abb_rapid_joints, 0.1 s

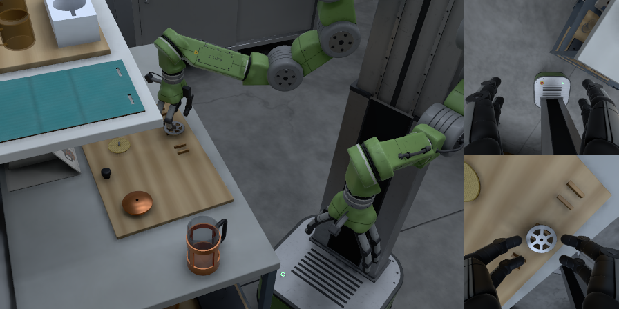R joints 50 -18 52 73 129 136 -116, 324 -485 907, 0 0 -100, -97 -26 0, 57, tips 18 -36 136, 18 37 136, -18 36 136, -18 -36 136. L joints -8 -33 81 65 123 145 -141, 435 144 987, 1 -2 -100, -2 -100 2, 126, tips 18 74 147, 18 -74 147, -18 -74 147, -18 74 147. Torso joints 796. Base. Camera 1134 373 1901, -57 -44 -69, -65 76 4
T_ROB_R: MoveAbsJ [49.9,-18.1,52.3,72.7,129.3,135.7,-115.9], vmax, fine, tool0;
T_ROB_R: g_MoveTo 56.8;
T_ROB_R: Set_thumb [18.5,-36.2,135.8];
T_ROB_R: Set_index [18.4,36.6,136.2];
T_ROB_R: Set_middle [-18.4,36.0,135.8];
T_ROB_R: Set_ring [-18.4,-36.2,135.9];
T_ROB_L: MoveAbsJ [-8.0,-32.9,80.8,64.5,122.9,145.3,-140.6], vmax, fine, tool0;
T_ROB_L: g_MoveTo 126.1;
T_ROB_L: Set_thumb [18.4,74.0,146.6];
T_ROB_L: Set_index [18.4,-74.1,146.5];
T_ROB_L: Set_middle [-18.4,-74.1,146.5];
T_ROB_L: Set_ring [-18.4,74.1,146.5];
Set_torso [796.0];
Set_base [0.0,0.0,0.0];

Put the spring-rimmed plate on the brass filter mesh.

T_ROB_R: MoveAbsJ [50.1,-16.5,47.7,72.8,132.9,130.3,-112.4], vmax, fine, tool0;
T_ROB_R: g_MoveTo 56.6;
T_ROB_R: Set_thumb [18.4,-36.2,135.8];
T_ROB_R: Set_index [18.4,36.7,136.1];
T_ROB_R: Set_middle [-18.4,35.9,135.9];
T_ROB_R: Set_ring [-18.4,-36.3,135.8];
